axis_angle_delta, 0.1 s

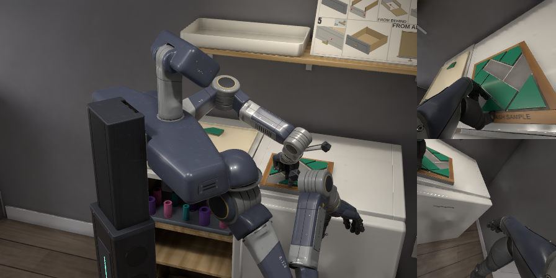R 382 -271 947, 0 0 -100, 100 0 0, 96, tips 15 -12 123, 21 106 124, 4 106 125, -13 107 122, -28 104 102. L 523 77 888, 1 -1 -100, -45 -90 0, 18, tips 16 -26 124, 15 -71 125, 6 -45 63, -10 -43 56, -22 -42 51. Base. Camera -509 -1020 1808, 48 75 -46, 84 -54 1

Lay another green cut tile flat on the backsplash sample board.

right position: 0.0 0.0 0.0; rotation: -0.61 -0.77 0.19 0.1
left position: 0.0 0.0 0.1; rotation: 0.99 -0.11 -0.09 0.1; gripper: 2.0; thumb: 0.0 0.3 0.0; index: 0.0 0.1 0.0; middle: 0.0 0.1 0.1; ring: 0.0 0.0 0.0; little: 0.0 0.0 0.0
base: 0.0 0.0 0.0
